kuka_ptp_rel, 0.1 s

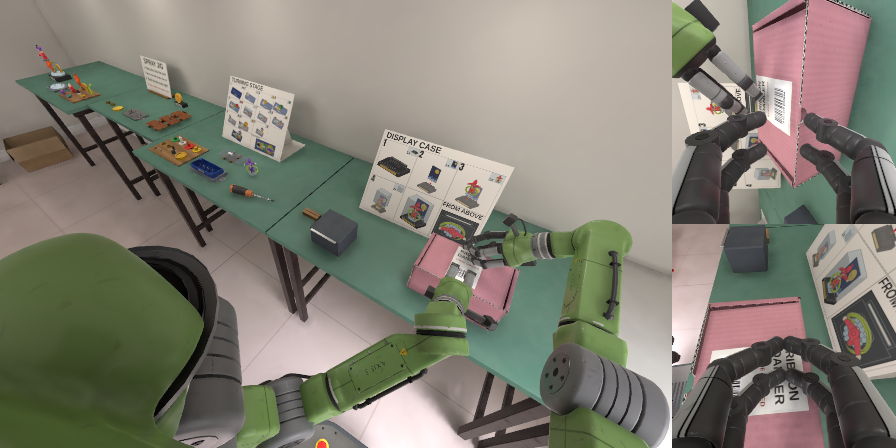R joints 3 34 40 23 84 -113 45, 677 -41 140, 8 73 -68, 99 -12 -1, 0, tips 18 -7 146, 18 7 146, -18 8 145, -18 -5 146. L joints -40 -15 36 101 -7 -86 57, 549 -27 145, 85 -5 -53, -53 3 -85, 36, tips 18 27 147, 18 -25 147, -18 -25 146, -18 25 147. Torso joints 651. Base. Head 31 46. Camera 103 41 718, 59 36 -73, 52 -86 0

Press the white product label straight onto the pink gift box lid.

R: PTP_REL {A1 0.00, A2 -2.31, A3 2.45, A4 0.81, A5 0.54, A6 -0.93, A7 1.19}
L: PTP_REL {A1 0.39, A2 -2.50, A3 1.23, A4 2.95, A5 1.16, A6 -1.59, A7 -0.58}
L: GRIP(59.2)
L: SET_thumb({thumb_x 0.0, thumb_y 0.9, thumb_z 0.0})
L: SET_index({index_x 0.0, index_y -1.2, index_z 0.0})
L: SET_middle({middle_x 0.0, middle_y -1.2, middle_z 0.0})
L: SET_ring({ring_x 0.0, ring_y 1.2, ring_z 0.0})
